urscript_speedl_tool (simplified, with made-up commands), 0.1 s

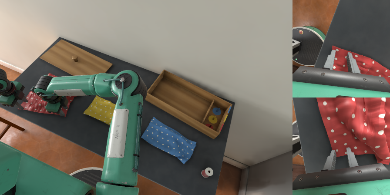R -373 842 423, -1 100 0, 13 0 99, 30. L -584 842 455, -1 100 0, 14 0 99, 32. Base. Camera 1706, 4 85 52, 100 -5 0

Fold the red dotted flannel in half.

right: speedl(in_tool([0.000, 0.000, 0.000, 0.00, 0.00, 0.00]), a=5)
right: rq_move(182)
left: speedl(in_tool([0.000, 0.000, 0.000, 0.00, 0.00, 0.00]), a=5)
left: rq_move(181)
set_base([0.000, 0.000, 0.00])
